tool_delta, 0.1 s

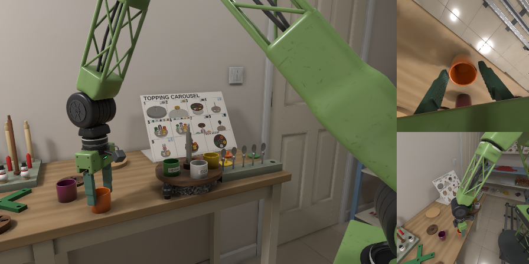R -268 337 663, 0 100 0, -22 0 -98, 66. Base. Camera 376, 0 23 97, 100 0 0

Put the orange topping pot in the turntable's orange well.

R500500508500500500500 B500500500
